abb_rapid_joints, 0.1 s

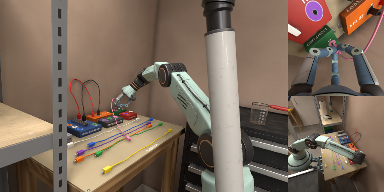R joints 37 44 49 47 67 -81, 647 -302 64, 54 32 -78, 67 39 63, 5, tips 0 -7 143, 12 4 146, -12 3 145. Torso joints 127. Base. Camera -112 595 356, 53 -83 -19, -83 -55 8
MoveAbsJ [37.2,44.0,49.3,46.9,67.3,-81.2], vmax, fine, tool0;
g_MoveTo 5.2;
Set_thumb [0.0,-6.6,142.7];
Set_index [11.8,3.9,145.8];
Set_middle [-12.5,2.7,145.0];
Set_torso [127.1];
Set_base [0.0,0.0,0.0];

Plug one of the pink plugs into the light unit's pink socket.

MoveAbsJ [37.2,44.1,49.7,47.1,66.9,-81.6], vmax, fine, tool0;
g_MoveTo 0.0;
Set_thumb [0.0,0.6,138.7];
Set_index [-7.4,-4.4,134.5];
Set_middle [6.4,-3.6,134.3];
Set_base [-0.1,0.1,0.0];
